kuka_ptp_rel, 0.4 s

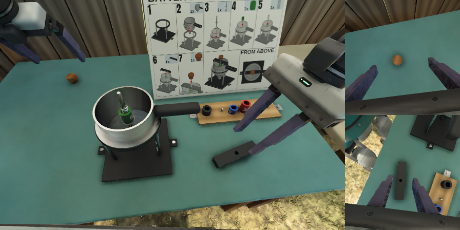R joints 74 59 -57 125 -70 95 -43, 324 -162 88, -14 36 -92, 93 37 0, 48. L joints 77 58 -54 97 -111 95 37, 570 360 122, 42 4 -91, 9 -100 0, 128. Torso joints 295. Base. Camera 145 1 396, 61 2 -79, 3 -100 0

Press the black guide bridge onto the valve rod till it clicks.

R: PTP_REL {A1 -1.84, A2 1.39, A3 -0.43, A4 -0.30, A5 -0.83, A6 -0.28, A7 -4.16}
L: PTP_REL {A1 0.04, A2 -0.05, A3 -0.02, A4 0.00, A5 -0.03, A6 0.05, A7 0.04}
